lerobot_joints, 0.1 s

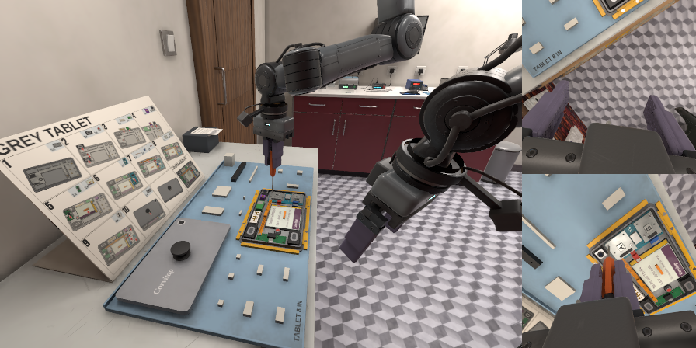R joints -15 -6 -33 94 71 -76 86, 271 -86 118, 0 -1 -100, -82 58 0, 15. L joints -57 20 -3 122 -24 -46 -12, 109 214 138, 18 -21 -96, -77 -64 0, 94. Torso joints 727. Base. Camera 254 511 395, 7 -88 -47, -100 -8 -1
{"right_j1.pos": -14.7, "right_j2.pos": -6.1, "right_j3.pos": -33.1, "right_j4.pos": 94.2, "right_j5.pos": 70.7, "right_j6.pos": -76.0, "right_j7.pos": 86.4, "right_grip.pos": 16, "left_j1.pos": -57.1, "left_j2.pos": 19.5, "left_j3.pos": -3.1, "left_j4.pos": 121.8, "left_j5.pos": -23.6, "left_j6.pos": -46.2, "left_j7.pos": -11.7, "left_grip.pos": 99, "t1.pos": 727.5, "forward.pos": 0.0, "left.pos": 0.0, "turn_left.pos": 0.0}

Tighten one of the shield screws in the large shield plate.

{"right_j1.pos": -14.0, "right_j2.pos": -1.0, "right_j3.pos": -36.7, "right_j4.pos": 96.2, "right_j5.pos": 63.3, "right_j6.pos": -80.0, "right_j7.pos": 75.2, "right_grip.pos": 13, "left_j1.pos": -57.2, "left_j2.pos": 19.5, "left_j3.pos": -3.2, "left_j4.pos": 121.7, "left_j5.pos": -23.5, "left_j6.pos": -46.2, "left_j7.pos": -11.8, "left_grip.pos": 99, "t1.pos": 727.5, "forward.pos": 0.1, "left.pos": 0.0, "turn_left.pos": 0.0}
